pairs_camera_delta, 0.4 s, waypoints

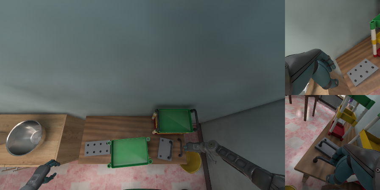R 373 426 918, 11 44 89, -99 -6 16, 35, tips 15 22 125, 24 72 125, 6 72 125, -10 40 66. L -498 428 667, 0 37 93, -1 93 -37, 30, tips 15 -24 124, 24 -70 125, 6 -69 125, -10 -41 66. Base. Head 0 69. Camera 1145, 0 -36 -93

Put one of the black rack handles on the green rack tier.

R: position x=-48 y=-2 z=+12 rotation rx=+5.1 ry=-7.9 rz=-2.0 grip=+1 thumb thumb_x=+0 thumb_y=+0 thumb_z=+0 index index_x=+0 index_y=+0 index_z=+0 middle middle_x=+0 middle_y=+0 middle_z=+0 ring ring_x=+0 ring_y=+0 ring_z=-1 | L: position x=+0 y=+0 z=+0 grip=+1 thumb thumb_x=+0 thumb_y=+0 thumb_z=+0 index index_x=+0 index_y=+0 index_z=+0 middle middle_x=+0 middle_y=+0 middle_z=+0 ring ring_x=+0 ring_y=+0 ring_z=+0 | base forward=+0 left=+0 turn_left=+0.0 | head pan=-0.2 tilt=+0.0
